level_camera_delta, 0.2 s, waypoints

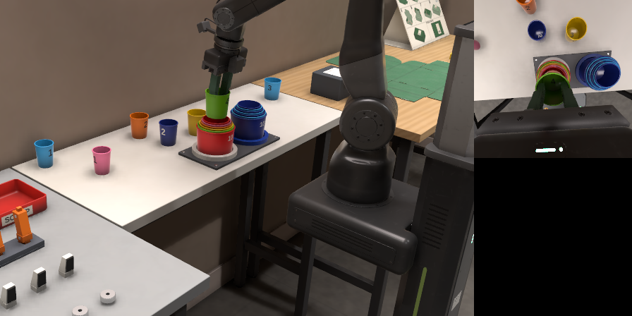R -14 516 1458, -12 99 10, 62 0 79, 31. Base. Camera 1478, 3 42 91, 100 -6 0

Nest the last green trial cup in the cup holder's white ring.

R500519501500500500503 B500500500
